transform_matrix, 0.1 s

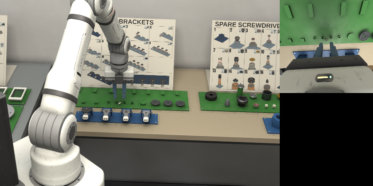R 537 231 48, 0 0 -100, 71 -71 0, 23. Base. Camera -545 -913 1024, 62 59 -52, 70 -71 2
matrix: 0.708 0.706 0.003 0.537 0.706 -0.708 -0.002 0.231 0.001 0.004 -1.000 0.048; gripper: 0.023
base: 0.000 0.000 0.000

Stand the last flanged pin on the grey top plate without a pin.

matrix: 0.727 0.687 0.002 0.537 0.687 -0.727 -0.002 0.232 0.000 0.003 -1.000 0.034
